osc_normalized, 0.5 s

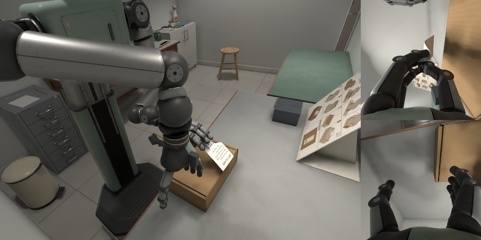R 606 -152 939, 1 -8 -100, -5 100 -8, 118, tips 0 -69 145, 23 67 146, 0 67 146, -23 67 146. L 573 23 946, 98 9 -16, -17 16 -97, 0, tips 0 4 143, 23 7 142, 0 -8 146, -23 0 147. Base. Camera 845 -384 1388, -55 60 -58, 78 62 -9

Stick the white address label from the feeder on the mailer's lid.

[0.000, -0.003, -0.001, 0.000, 0.000, 0.000, -0.88, 0.000, 0.000, 0.000, 0.000, 0.000, 0.000, 0.000, 0.000, 0.000, 0.000, 0.000, 0.000, -0.049, -0.209, -0.042, 0.000, 0.000, 0.000, 1.00, 0.000, 0.000, 0.000, 0.000, 0.000, 0.000, 0.000, 0.000, 0.000, 0.000, 0.000, 0.000, 0.000, 0.000, 0.000]
